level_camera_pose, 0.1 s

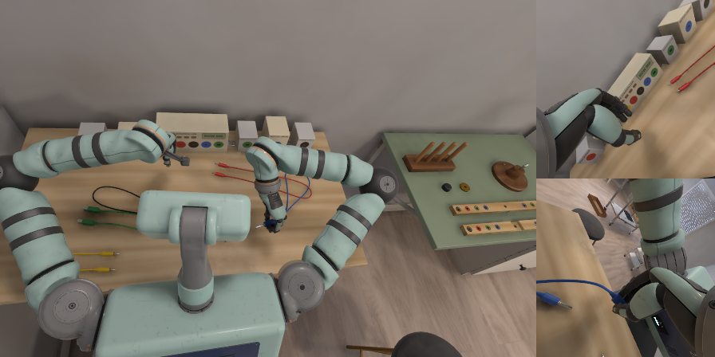R 143 726 357, -8 100 -5, 52 0 -86, 9, tips 13 28 104, 18 50 105, 4 50 105. L -144 693 511, 0 100 0, -2 0 -100, 25, tips 13 -20 105, 18 -59 105, 4 -58 105. Base. Camera 1653, 16 81 56, 98 -19 0
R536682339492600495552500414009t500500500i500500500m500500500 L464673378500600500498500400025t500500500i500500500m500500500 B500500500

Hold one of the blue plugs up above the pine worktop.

R536676336488599495539500408000t502521491i499487494m500491496 Li500501500
